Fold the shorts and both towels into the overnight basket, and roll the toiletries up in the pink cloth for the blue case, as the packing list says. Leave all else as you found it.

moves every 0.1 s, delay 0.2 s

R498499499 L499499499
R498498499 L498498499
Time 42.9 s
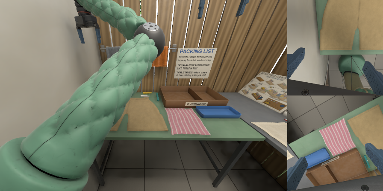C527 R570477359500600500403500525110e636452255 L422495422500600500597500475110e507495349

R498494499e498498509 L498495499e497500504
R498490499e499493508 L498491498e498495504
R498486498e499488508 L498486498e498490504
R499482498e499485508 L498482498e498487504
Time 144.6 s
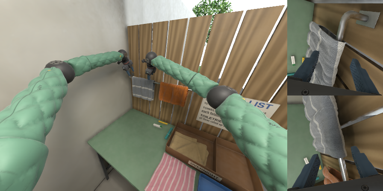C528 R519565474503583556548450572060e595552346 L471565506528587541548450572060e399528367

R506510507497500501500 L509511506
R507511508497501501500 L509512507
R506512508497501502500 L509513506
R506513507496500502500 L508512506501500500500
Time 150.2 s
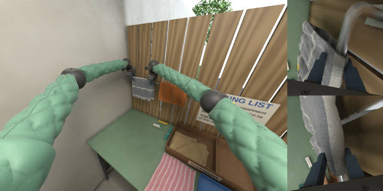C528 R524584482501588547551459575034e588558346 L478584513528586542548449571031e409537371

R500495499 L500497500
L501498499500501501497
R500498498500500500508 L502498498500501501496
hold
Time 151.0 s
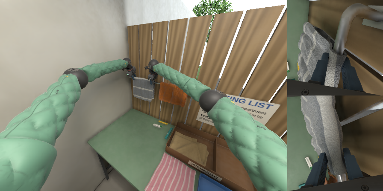C528 R525583483501588547551459576030e587558347 L478583515528586542549449571025e411537373

hold
R500498497500500500508
hold
hold
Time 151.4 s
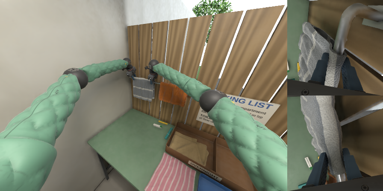C528 R525583483501588547551459576028e587558347 L478583515528586542549449571025e411538373

hold
hold
hold
hold
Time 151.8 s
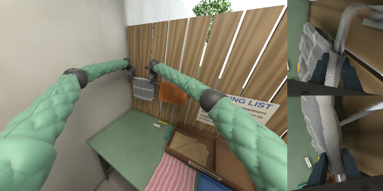C528 R525583483501588547551459576028e588558347 L478583515528586542549449571025e411538373

hold
hold
hold
hold
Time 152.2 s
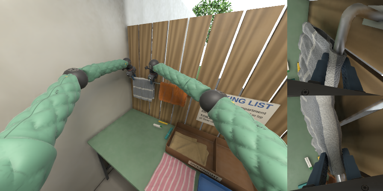C528 R525583483501588547551459576028e588558347 L478583515528586542549449571025e411538373

hold
hold
hold
hold
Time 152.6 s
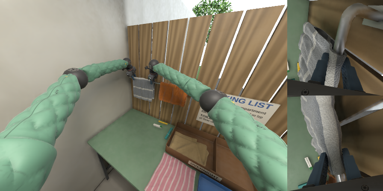C528 R525583483501588547551459576028e588558347 L478583515528586542549449571025e411538373

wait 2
R501498498500500501507 L501498497499499501497
L502498498
R502498498499500501507
R502497499 L503497498500500500497
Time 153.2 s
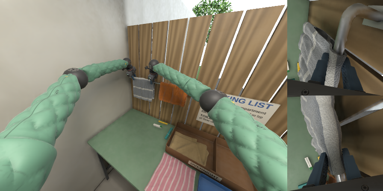C528 R525583483501588547551459576026e588558347 L479583515528587542549450572025e412537373

R501497499500500501507
hold
hold
hold
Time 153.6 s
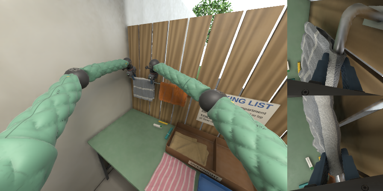C528 R526583484500589547551460576024e587557347 L479583515527587541548450572023e413537373

hold
hold
R501497498 L502496497
R501496497 L502495497
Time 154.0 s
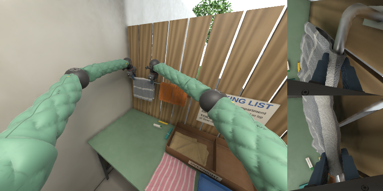C528 R526583484500588547551460576024e588558347 L479583515527587541548451572023e414537373

R501494497 L501494497
R501493497 L501493496
R501492496 L501492495
R501491496 L500491495
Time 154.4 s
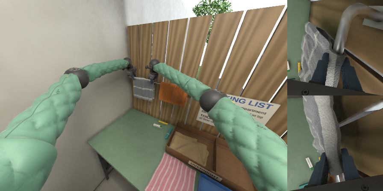C528 R525583483500589547551460576024e588557347 L479583515527587541549451572023e413537373

R501491496501500500507 L500491495
R501492497e477502505 L500491496
R501492497 L500491496
R501492497 L500490496
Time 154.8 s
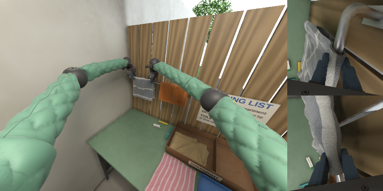C528 R525581482500588547551460576024e589557347 L479581514527587541549451572024e412536372

R500491497 L500490496
R501492497500501499507 L500492496501500500497
R501493497500501499507 L500495497500501500497
R500495497500500500507 L500496497
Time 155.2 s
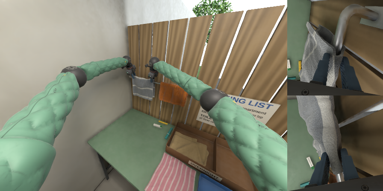C528 R525578482500588547551460576021e588557347 L478578513527587541548450572021e411535372

R500495497501500500507 L500495496500500500497e519505506
R500495497501500500507 L499494496
R500494496500500500507 L499493495501500500497
R500494496500500500507 L500494495
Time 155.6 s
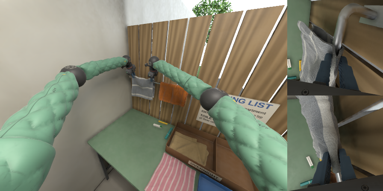C528 R524577482501588547552459575016e588556347 L478577513528587541549451572015e410534372

R500494497500500500507 L500493496500500500497
R500496497500500500507
L501496497500500500497
R501498498500500500507
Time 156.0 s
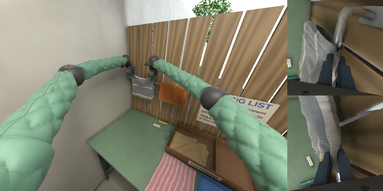C528 R524575481501588547551459575013e588555347 L477576512528587541549450572010e409533371

L500497498
hold
L500497497500500500497
L501497497
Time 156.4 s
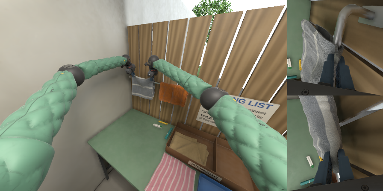C528 R524575481501588547551459576013e588555347 L477576512528587541549450572006e409533371

hold
hold
R501497497
R500497497 L503497497500500500507
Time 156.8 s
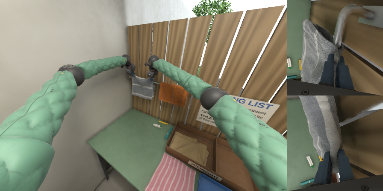C528 R524575481501588547551459575013e588555347 L477575512528587541549450572005e409533371

R500497497
L503497497
hold
L501497497
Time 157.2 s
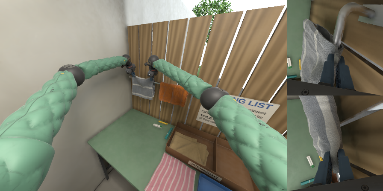C528 R524575481501588547551459575013e588555347 L478575512528587541549450572006e409533371

hold
hold
hold
hold
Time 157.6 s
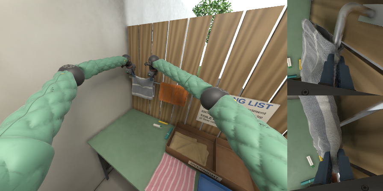C528 R524575481501588547551459575013e588555347 L478575512528587541549450572006e409533371

hold
R501498497500500501490 L501497498501500500490
hold
hold
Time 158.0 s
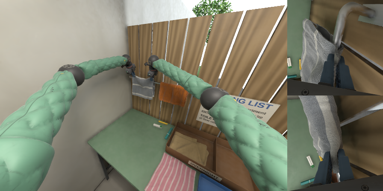C528 R524575481501588547551459575013e588555347 L478575512528587541549450572006e409533371

R500497498500500500495
hold
hold
hold
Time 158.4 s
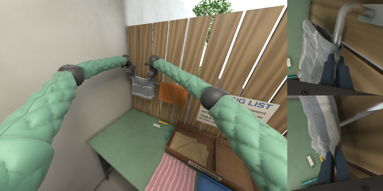C528 R524575481501588547552460576006e588555347 L478575512528586541549450571005e408533371

hold
hold
hold
hold
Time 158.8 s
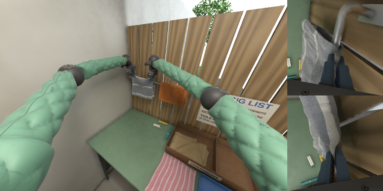C528 R524575481501588547552460576006e588554347 L478575512528586541549450571005e409533371

R501490495502500499500 L500489495
R500481492503500498500 L499480493
R500475489504500498500 L498473491
R500473489504500498500 L498473489500499500500
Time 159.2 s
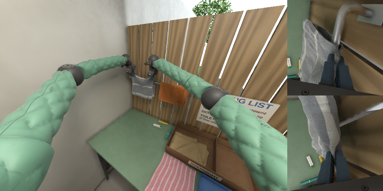C528 R524573480502588548551458575006e589554347 L478573511528586541549450571005e408532371

R501472489504499497500e489494502 L498471489
R499472489504499497500 L498470490501500500500
R499471488504500498500 L498470490501500500500
R499467488503500498500 L498466489
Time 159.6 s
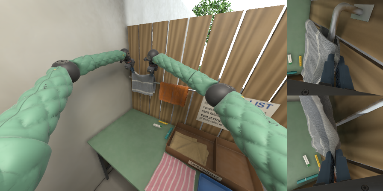C528 R524561476505585553549452573006e592549346 L477561508528586542548449572005e406526369

R499465486502500498500 L497464487501500499500
R499458485502500499500 L497458486
R499455484502500499500 L497455484502500499500
R499456483502500499500 L498456483502500499500e510487499
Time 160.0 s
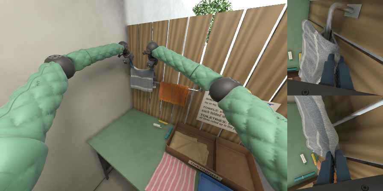C528 R522547471507582557547447571006e594542345 L475547504529585543548448571005e402521366

R498461482502500499500 L498460483502500499500
R499468480 L499468481501500499500
R500482476 L499482476
R501494471 L500494471
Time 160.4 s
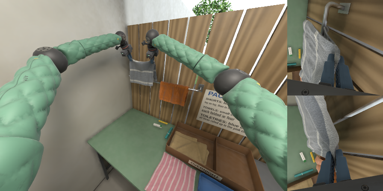C528 R522530465508580559547445569006e596533344 L474530498530584545547445569005e399513362

R504505463498500501500 L504504463499500501500
R508510456e523519497 L508509456498500502500
R512515452497500502500 L512514452497500502500
R515519453497500502500 L514517452497500501500
